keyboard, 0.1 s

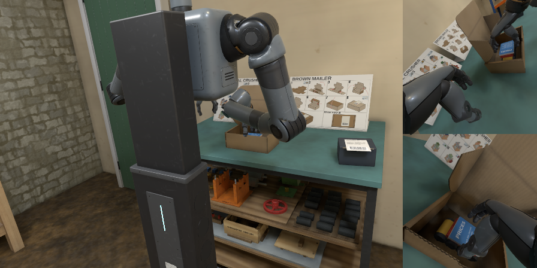R 196 412 1242, 2 100 3, 57 -3 82, 70, tips 16 3 124, 28 91 125, 6 88 125, -16 87 120. L -1 330 1420, 5 100 1, -98 5 -17, 60, tips 16 -8 123, 27 -85 124, 6 -85 124, -16 -86 121. Base. Camera 482, -3 30 95, 99 10 0

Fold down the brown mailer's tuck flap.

R> x3
